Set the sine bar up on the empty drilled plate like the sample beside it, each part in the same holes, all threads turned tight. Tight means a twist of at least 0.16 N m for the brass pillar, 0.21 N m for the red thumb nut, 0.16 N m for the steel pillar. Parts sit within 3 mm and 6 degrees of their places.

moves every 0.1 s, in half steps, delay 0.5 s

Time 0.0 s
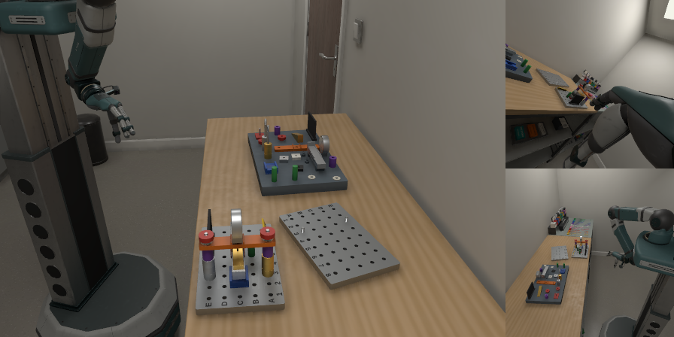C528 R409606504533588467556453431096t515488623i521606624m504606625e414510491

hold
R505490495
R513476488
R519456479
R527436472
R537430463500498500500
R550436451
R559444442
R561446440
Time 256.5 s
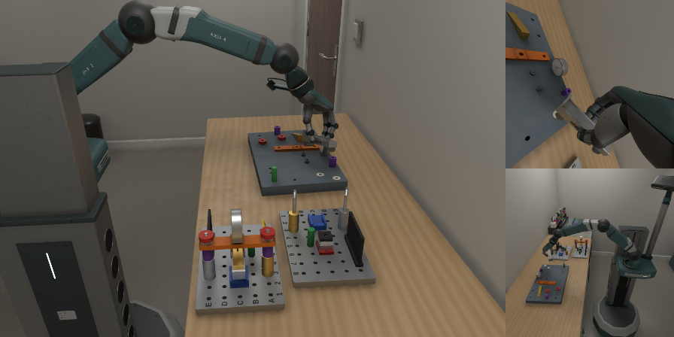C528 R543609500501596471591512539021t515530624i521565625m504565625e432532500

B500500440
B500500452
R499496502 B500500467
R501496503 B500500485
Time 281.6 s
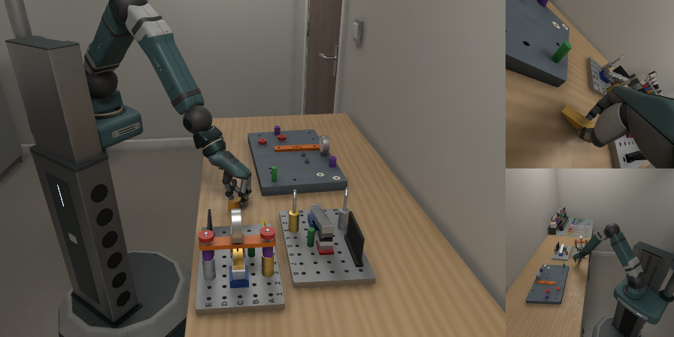C528 R486643477495599485587496450006t516532624i516562625m506545563e418526534

R496498497517528484500
R496500497515528484500
R496500497513528484500
R496500499513528482500
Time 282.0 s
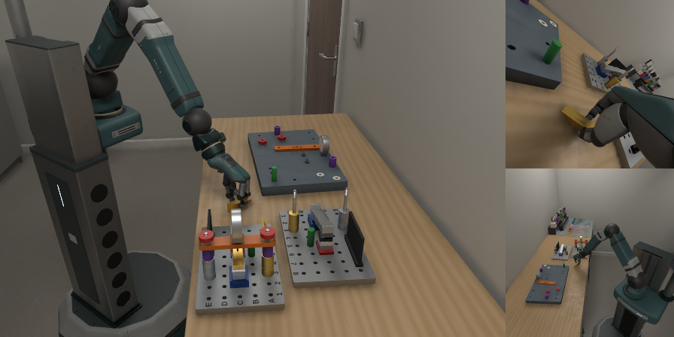C528 R487644477500600494579496439006t516533624i516562625m506545563e418526533

R496500499511526481500
R494500499511524481500t500515495
R496500499511524481500
R496500499509524479500
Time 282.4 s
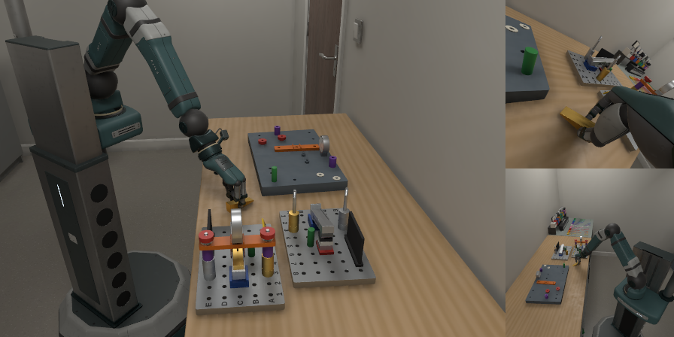C528 R486644476511599504564496423006t516533624i516562625m506545563e417526532

R494502499507522479500
R494502501507520479500
R496502501507520481500
R496502501507518479500
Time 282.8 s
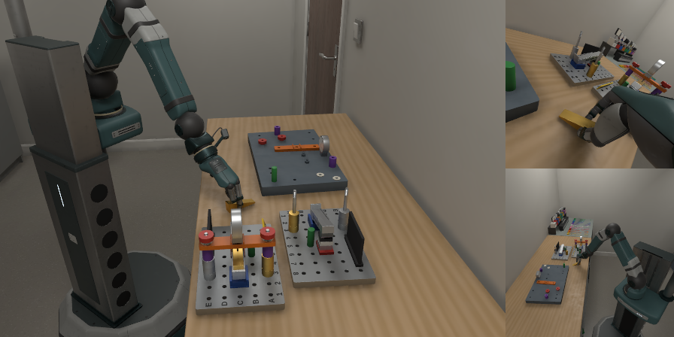C528 R486644476525596509548496412006t516533624i516562625m506545563e417526532

R496502501505518479500
R496502501503516478500t503514495
R498502502503514478500
R498502502503514478500
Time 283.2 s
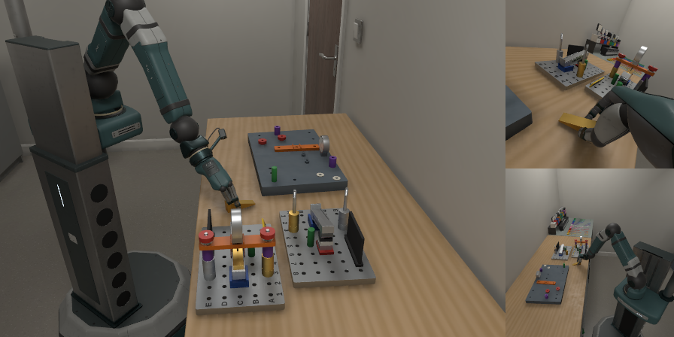C528 R486644476541591509532496405006t514533624i515562625m506545563e416526531

R496502501503512478500
R496502501501512478500
R498502502501510480500
R498504502502506488500
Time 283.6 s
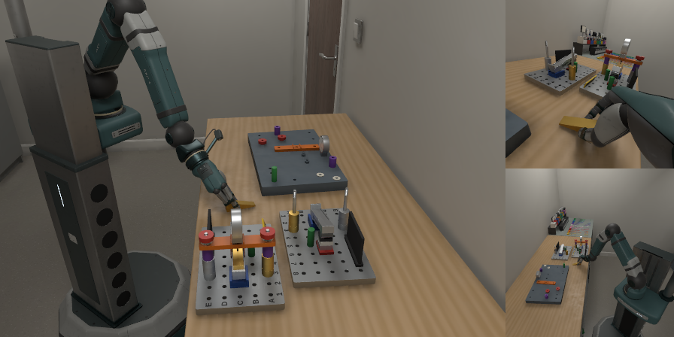C528 R485645476555583507519496402006t514533624i515562625m506545563e417527530

R500506502
R502506502500500498500
hold
hold
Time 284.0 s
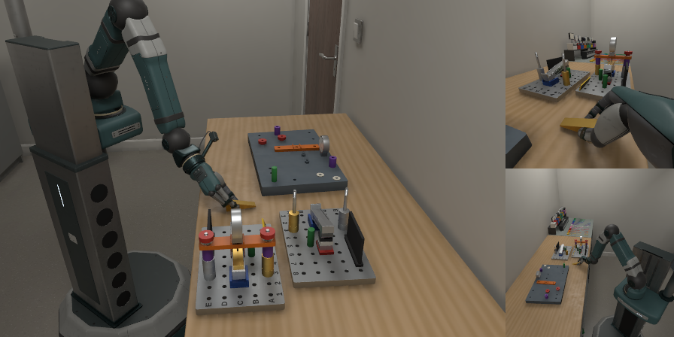C528 R485645476568573502508495400006t515533624i515562625m506545563e418530529

hold
R500500500
hold
R500502500t501511497i501489497
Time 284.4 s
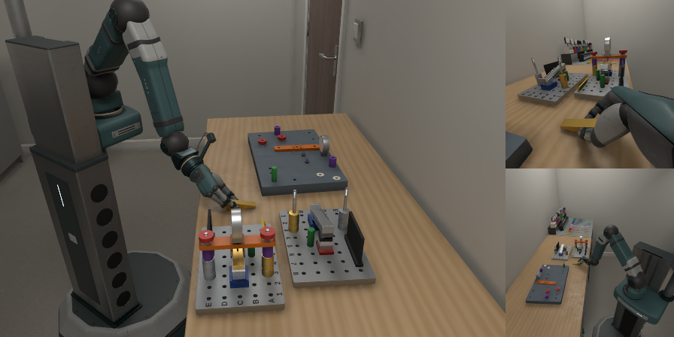C528 R485645476573569501505495400006t515533624i516562625m506545563e419531528

Rt500504499i500496499
Rt500499500i500501500
Rt500497500i500503500
Rt500495500i500505500
hold
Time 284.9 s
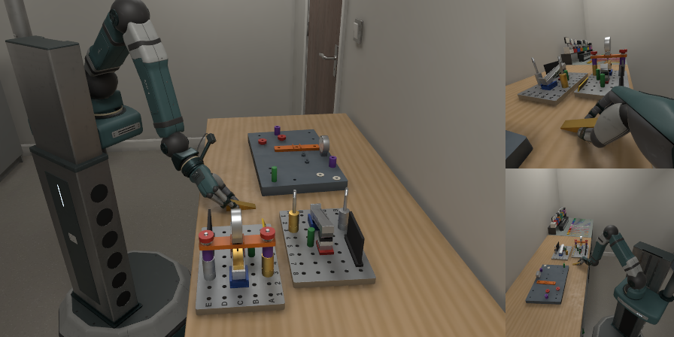C528 R485645476573569501505495400006t516532624i515562625m506545563e419531528

Ri500502500
hold
R500498500
R500488500t500499500m500499505
R500476500i500501500m500499507
R502464502499498504500t500498500m500499507
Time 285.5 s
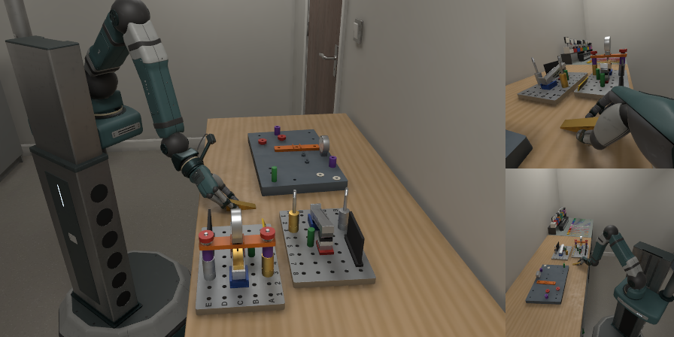C528 R485645476573569501505495400014t515528624i515567625m506545563e419531528

R503458505501496508500m500498504
R507460509498492512500m500499503
R508466511498490516500m500500502
R508474511497488518500m500500502
